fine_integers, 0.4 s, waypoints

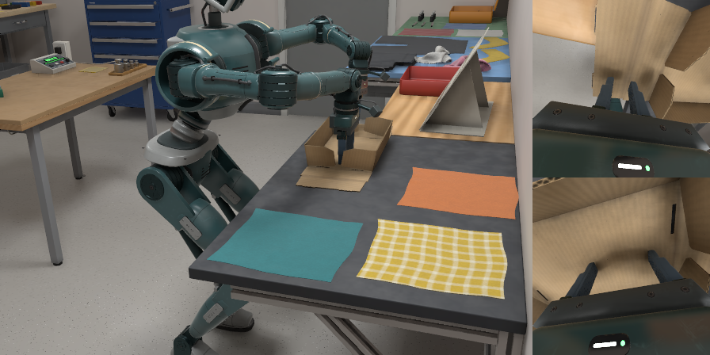R 430 -49 795, 0 0 -100, 4 -100 0, 90. L 388 234 817, 1 -19 -98, 2 -98 19, 27. Base. Camera 809 -1572 1358, -35 86 -37, 93 36 -4
43030,-4875,79489,-31406,-552,-30,8951,38780,23441,81746,29537,238,92,2706,0,0,0

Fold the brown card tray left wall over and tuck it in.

43019,-4883,78896,-31405,-562,17,8956,40121,27113,81825,27253,240,31,4008,2,-1,0
